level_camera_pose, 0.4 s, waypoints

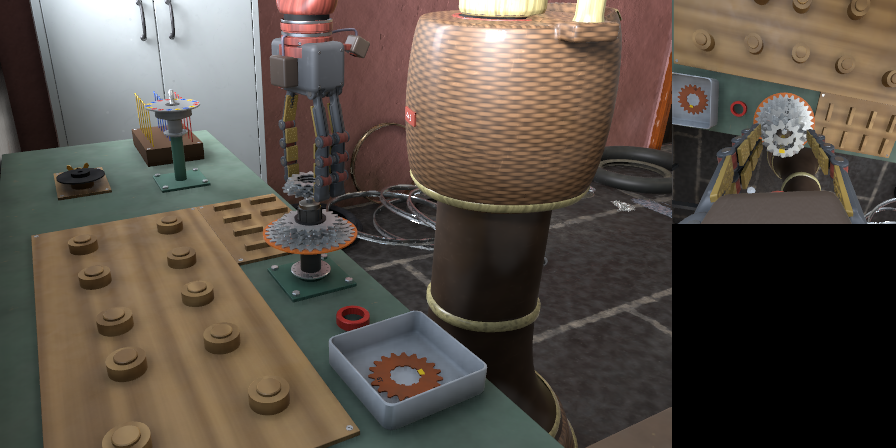R -36 268 749, 0 100 0, -64 0 77, 71. Camera 421, 0 41 91, 100 0 0
R491567437500600500436500577071

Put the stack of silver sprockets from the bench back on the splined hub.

R491571437500600500436500577060
